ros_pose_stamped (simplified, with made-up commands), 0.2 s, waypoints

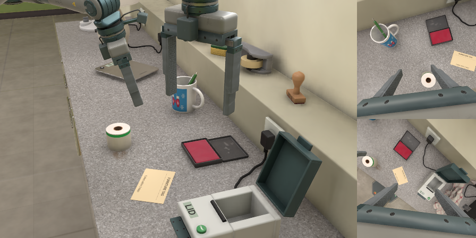R 471 -545 260, 0 0 -100, 0 -100 0, 128. L 601 -225 137, 22 -13 -97, -59 -80 -3, 98. Camera -78 -963 575, 67 58 -46, 64 -76 -1
right_pose: {position: {x: 0.4706, y: -0.5453, z: 0.2601}, orientation: {x: -1.000, y: 0.000, z: 0.001, w: 0.001}}
right_gripper: {position: 0.1280}
left_pose: {position: {x: 0.6008, y: -0.2254, z: 0.1370}, orientation: {x: 0.941, y: -0.312, z: 0.128, w: 0.026}}
left_gripper: {position: 0.0981}

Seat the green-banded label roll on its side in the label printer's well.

right_pose: {position: {x: 0.4709, y: -0.5452, z: 0.2601}, orientation: {x: -1.000, y: 0.000, z: 0.000, w: 0.000}}
left_pose: {position: {x: 0.5327, y: -0.2253, z: 0.0870}, orientation: {x: 0.935, y: -0.356, z: 0.006, w: 0.003}}
